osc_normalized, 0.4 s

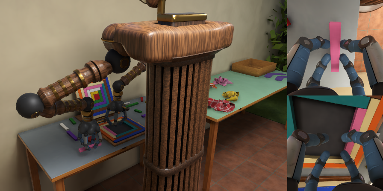R 448 20 862, 0 12 -99, 60 79 10, 47, tips 0 -34 179, 34 0 179, 0 33 179, -34 1 178. L 298 314 863, 0 -1 -100, -77 -64 0, 36, tips 0 28 178, 28 0 179, 1 -27 178, -27 1 178. Base. Camera -906 948 1715, 70 -62 -36, -66 -75 1

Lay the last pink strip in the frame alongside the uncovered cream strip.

[0.046, -0.446, -0.004, -0.034, -0.043, 0.434, 0.52, 0.000, 0.000, 0.000, 0.000, 0.000, 0.000, 0.000, 0.000, 0.000, 0.000, 0.000, 0.000, 0.287, -0.505, -0.009, 0.010, -0.006, 0.027, 0.79, 0.000, 0.000, 0.000, 0.000, 0.000, 0.000, 0.000, 0.000, 0.000, 0.000, 0.000, 0.000, 0.000, 0.000, 0.000]
